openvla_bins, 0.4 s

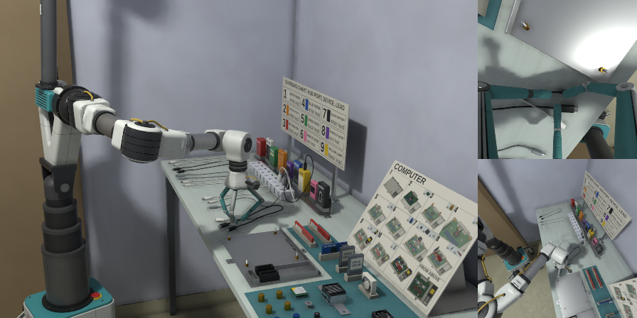R -5 227 1857, -1 95 31, -96 7 -26, 23, tips 0 -18 168, 16 9 167, -16 9 168. Base. Camera 796, 1 -95 -31

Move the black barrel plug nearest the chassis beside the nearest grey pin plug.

127 140 130 128 128 128 34 128 128 128 128 128 128 128 128 128 128 128 128
